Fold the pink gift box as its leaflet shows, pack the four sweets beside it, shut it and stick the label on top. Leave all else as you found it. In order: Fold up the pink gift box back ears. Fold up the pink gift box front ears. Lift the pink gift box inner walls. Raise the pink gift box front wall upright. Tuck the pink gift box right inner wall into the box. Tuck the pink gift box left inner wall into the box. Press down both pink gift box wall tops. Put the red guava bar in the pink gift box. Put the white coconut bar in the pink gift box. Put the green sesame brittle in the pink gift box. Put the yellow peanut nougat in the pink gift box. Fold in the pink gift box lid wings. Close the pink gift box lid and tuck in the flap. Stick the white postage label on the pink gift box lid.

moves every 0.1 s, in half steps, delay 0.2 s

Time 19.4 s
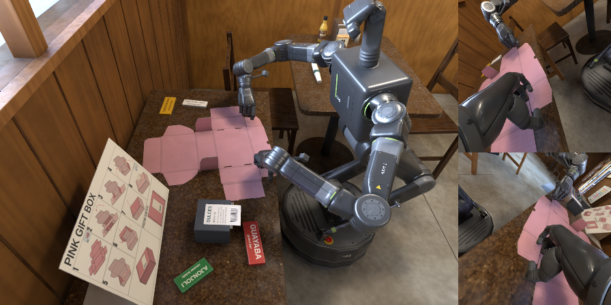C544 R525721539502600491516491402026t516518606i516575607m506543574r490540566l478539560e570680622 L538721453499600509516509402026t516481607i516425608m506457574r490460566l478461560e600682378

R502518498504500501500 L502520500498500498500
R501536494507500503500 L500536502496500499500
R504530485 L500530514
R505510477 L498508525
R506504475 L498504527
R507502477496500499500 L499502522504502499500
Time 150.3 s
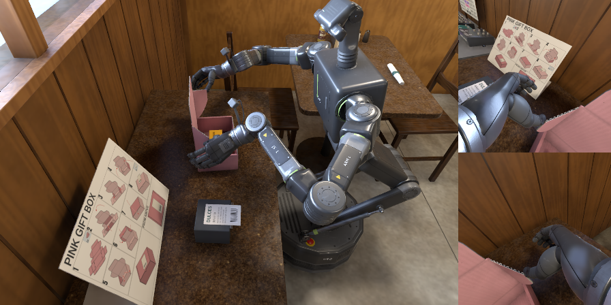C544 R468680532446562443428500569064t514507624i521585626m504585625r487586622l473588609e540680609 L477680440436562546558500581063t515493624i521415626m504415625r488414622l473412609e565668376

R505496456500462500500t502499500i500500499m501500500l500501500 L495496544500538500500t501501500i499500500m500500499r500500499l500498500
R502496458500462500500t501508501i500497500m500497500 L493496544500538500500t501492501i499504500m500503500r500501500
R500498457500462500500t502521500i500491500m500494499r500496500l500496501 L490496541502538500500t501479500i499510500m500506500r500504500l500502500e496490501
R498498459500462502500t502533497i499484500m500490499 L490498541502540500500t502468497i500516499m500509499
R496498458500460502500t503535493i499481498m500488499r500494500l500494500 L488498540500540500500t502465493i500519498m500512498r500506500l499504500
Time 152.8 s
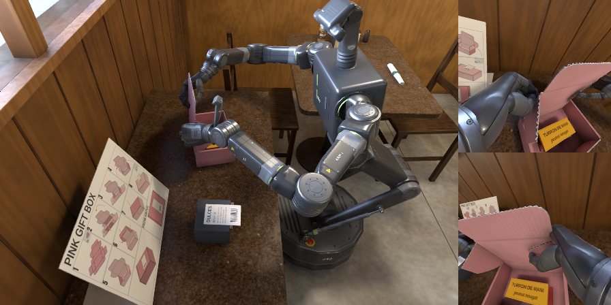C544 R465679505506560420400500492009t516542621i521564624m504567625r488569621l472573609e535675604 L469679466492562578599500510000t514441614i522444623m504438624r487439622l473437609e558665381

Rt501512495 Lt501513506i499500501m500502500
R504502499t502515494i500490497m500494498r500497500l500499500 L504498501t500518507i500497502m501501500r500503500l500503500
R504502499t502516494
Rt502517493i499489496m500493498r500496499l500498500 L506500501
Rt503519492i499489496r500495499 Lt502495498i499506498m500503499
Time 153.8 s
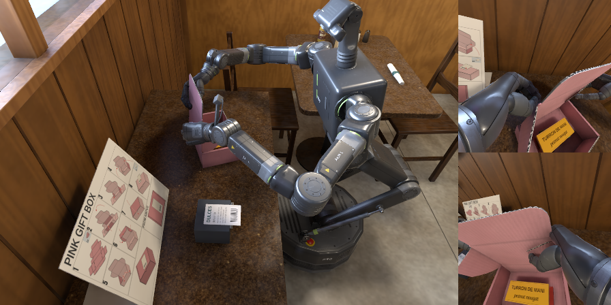C544 R467679503508561421401499490007t516540622i521560624m504564625r488567622l472572609e534675603 L470680468492562578600500510000t515448618i523445624m504444624r487443622l473441609e557665381

Rt504525488r500494498 Lt500516505i500498502m500499502
Rt504526487i499484494 Lt500512504i500498501m500498501
Rt504527486m500490496l500498500 L502496498t500509503
Rt505529485i498484493 L502496488500498500500t500505502r500499500l500499500
L502496478500494500500t500508502i500497500m500498500r500497500l500497500
Rt505530483i498483492m500489495 L502498470500490500500t500510502i500495501m500496501r500494500l500494500
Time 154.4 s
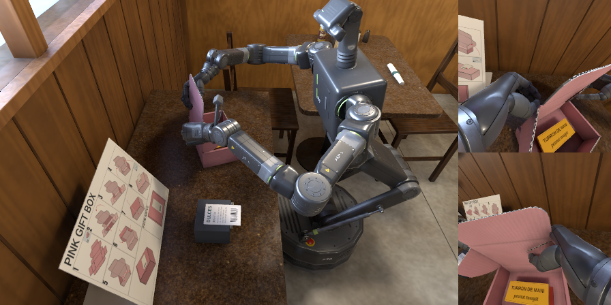C544 R467679503508561421401499489007t516540622i522559624m504563625r487567622l473571609e534675603 L470680468492562578600500510000t514457621i522442626m504443625r487443622l473441609e557665381

L504498468500486500500i500496500r500496500l500496500
Rt506531483i499481492r500494498l500497500 L506498469500482500500t501508501i500495500m500494500r500494500l500494500e522490482
L508498469500480500500t501503501i499499500m500498500r500498500l500498500e522492484
L512498472500478500500t501506501i499495500m500494500r500494500l500494500
L514498472500474500500t500502500i499498500m500498500r500498500l500498500
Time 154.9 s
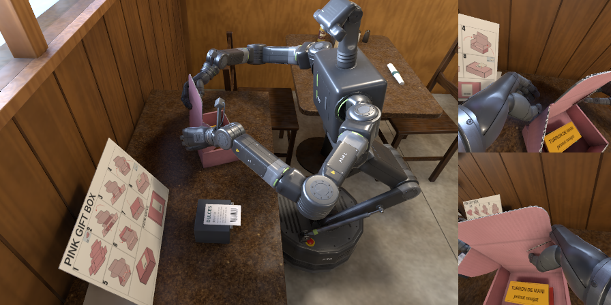C544 R467679503508561421401499489006t516540622i520560624m504563625r487567621l472571610e534675603 L470680460485562577598500520016t514468624i522437626m504438625r487438622l473435609e562664378

L515498474500472500500t500506500i500493500m500493500r500493500l500493500
L517498477500472500500t500501500i500499500m500499500r500499500l499499500
L519498477500470500500t500506500i500495500m500494500r500494500l499494500
L520498480500468500500t500501500i500499500m500499500r500499500l500499500
L522498482500468500500t500507500i500493500m500493500r500494500l500494500
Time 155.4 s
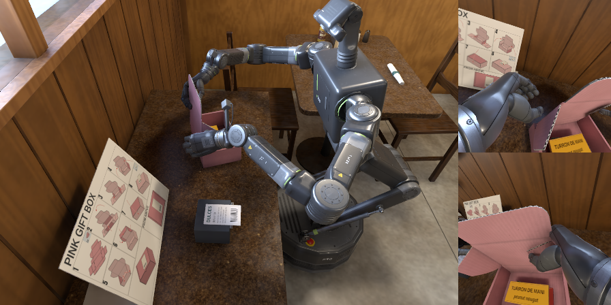C544 R467679503508561421401499489006t515540622i519560625m504563625r487566621l472570610e534675603 L472680453467562572591500542029t515475625i521431626m504431625r487431622l473428609e567665375

L522498482500466500500t500501500i500499500m500499500r500499500l500499500
L523498484498466500500t500506500i500494500m500494500r500494500l500494500
L525500487500464500500t500501500i500499500m500499500r500499500l500499500e484500509
L524500491500462500500t500507500i500494500m500494500r500494500l500494500
L526498493500462500500t500501500i500499500m500499500r500499500l500499500
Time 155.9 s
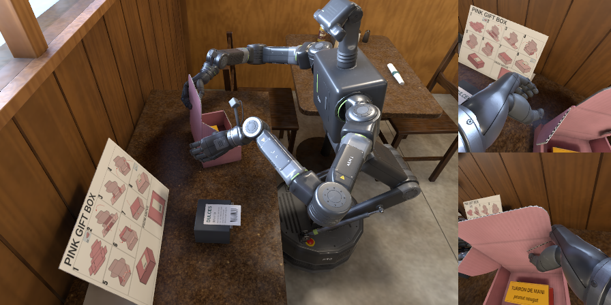C544 R467679503508561421401499489006t515540622i519560625m504563625r487566621l472570610e534675603 L477680447447562559574500567038t515479625i521427626m504426625r487426622l472424609e568666374

L525496495500462500500t500506500i500494500m500494500r500494500l500494500
Rt505530483i501480491m501488494r501495499l500497499 L525498495498464500500t500508500i500492500m500493500r500492500l500493500
L517500497498478500500m500493500
hold
L502500500500498498500l500499500
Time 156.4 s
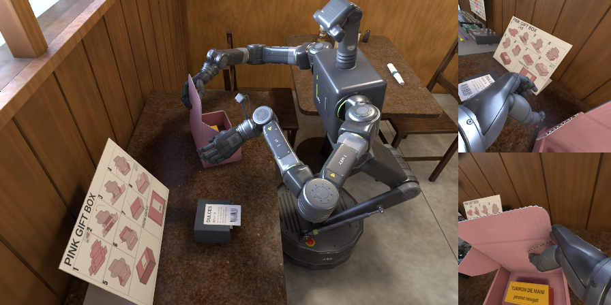C544 R467679503508561421401499489006t515540622i519560625m504563625r487566621l472570609e534675603 L483679444431561538548500588052t515486625i521419626m504419626r487419622l472416609e561668379

hold
hold
hold
hold
R502506502 L508498510t500502500i500498500m500498500r500498500l500498500
R502508502 L515496519500502502500t500503500i500497500m500496500r500497500l501499500
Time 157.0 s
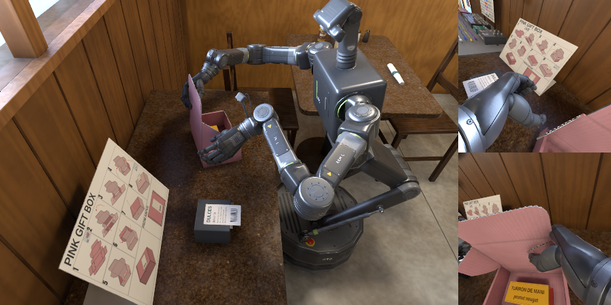C544 R467679503508561421401499489006t515540622i519560624m504563625r487566622l472570609e534675603 L483680443429562535544500590062t515492625i521415626m504415625r487414622l472412609e559668380

L516498523500504502500l500498500
R502510502 L514498523500506500500l500499500
L506500530500512500500e493496505
L499498536500520500500t501502500
R502510502 L491498537500528500500r500499500l500499500
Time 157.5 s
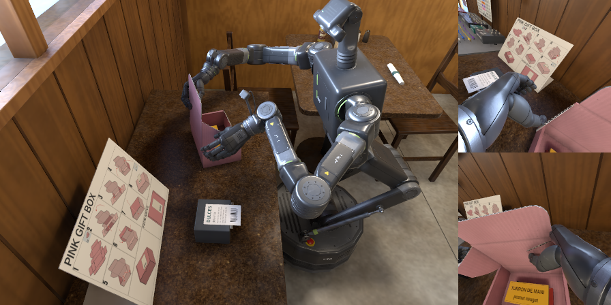C544 R467679503508561421401499489006t516540622i520560624m504563625r487566622l472570609e534676603 L486679448430561537547500588067t514494625i521412626m504412625r487412622l473410609e558669382

L487498536500532500500t501501500m500501500r500500499l500501500
L483498535500536500500t500498500i500499500l500501500
L481498535500536500500t501491500i500502500m500503500r500501500
L488498522500524500500t501484499i500507500m500505500
Lt501504500i500501500m501500500l499496499
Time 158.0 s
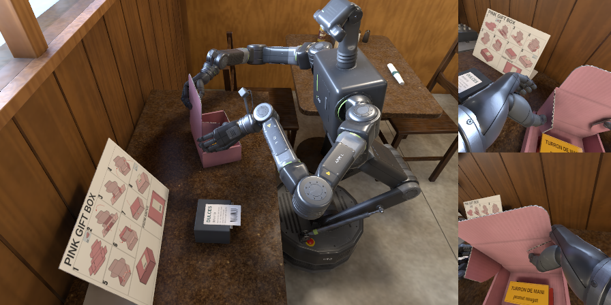C544 R467679503508561421401499489006t516540622i520560624m504563625r487566622l472570609e534676603 L483680459443562555569500572065t515492625i521412626m504412625r487412621l473413610e558668381

Lt501509500m500498500
Lt501515500
Lt502511499i500498499
hold
hold
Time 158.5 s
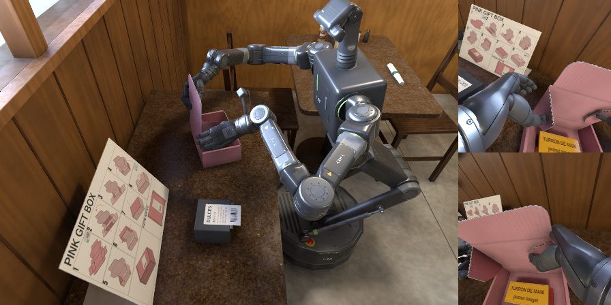C544 R467679503508561421401499489006t516540622i520560624m504563625r487566622l472570609e534676603 L482680461447562558574500567066t514494625i521413626m504413625r487412622l472410609e559668380

L495498517500516500500t501496500i500503500m500503500r500503500l500503500
L486498530500532500500t501489501i500505501r500506500l500506500e503490496
L479498533500540500500t502475499i500513500m500506499
Rt505530484 L480498531500540500500t502471497i500515499m500508499r500506500l500505500
L481498525500540500500t504463491i499521496m500513498r500504500l500504500
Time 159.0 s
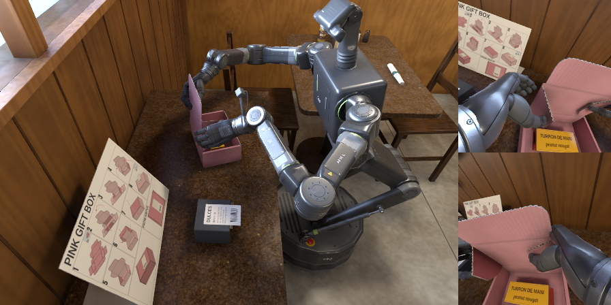C544 R467679503508561421401499489006t516540622i520560624m504563625r487566622l472570609e534676603 L481680465456562566583500555062t514492624i521416626m504415625r487416622l473415609e560668380

L482496521500536500500t504468489i499520495m500515498r500506500l500506500
L485496515500522502500t500513502i500495501m500502501
L491496515t499518505i501493502m500499501r500502500l500502500
R504510503 L496496511500502500500t499522506m500498501r500504500l500504500
L495498507t500506502i500501501m500502501
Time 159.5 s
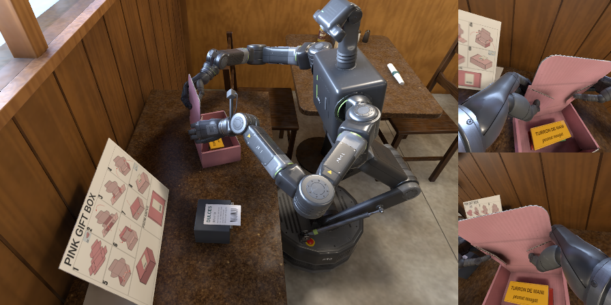C544 R467679503508561421401499489006t516540622i520560624m504563625r487566622l472569609e534676603 L477680471477562575596501529021t516466621i520432624m504428624r487423622l473422609e559666380

L495500505i500504500m500504500r500505500l500505500
L495500503t501494499i500501500m500499500r500506500l500505500
L495498503t502481496i500506498m500502499
L495498503t503473492i500509497m500504498
R502508502 Lt504466487i499515495m500508497
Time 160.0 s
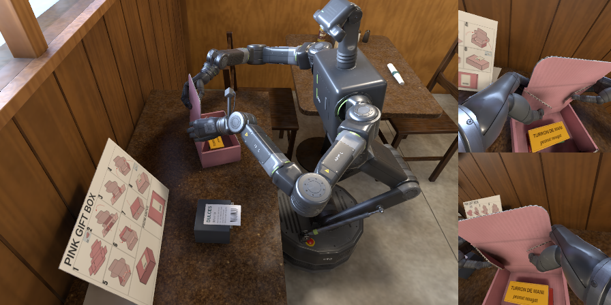C544 R467679503508561421401499490006t516540622i520560624m504563625r487566622l472570609e534676603 L475680472477562575596500529034t515478624i521430625m504429625r487430622l473428609e557666381

L498498502t503474488i499512496
R504506503 Lt502483492
R504504503 L498498500t502489495m500501500
Rt504529485m500487494r499496499 L500498500t502485493i500512496m501502500
R504502503 Lt503483491i500513496m501503500
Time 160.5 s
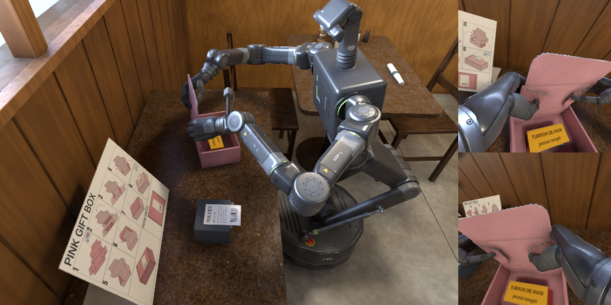C544 R467679503508561421401499490006t517541622i520560625m504563624r488565621l472568609e534676603 L474680473477562575596500529005t516456619i520438623m504435622r487432622l473429609e556666382

R505502505l501498500 L500498502500506500500t503478489i500518494m500509498r500502500l500502500
R507502507 L493498503500512500500i500519494m500509498r500506500l500507500
R509502508 L491498504500514500500t503478489i500520493m500509498r500507500l500507500
R509502508 L491500506500514500500t504476487i500520492r500506500l500507500e493488505
R509502508 L491500506500516500500t504474486i499520492m500509497r500504500
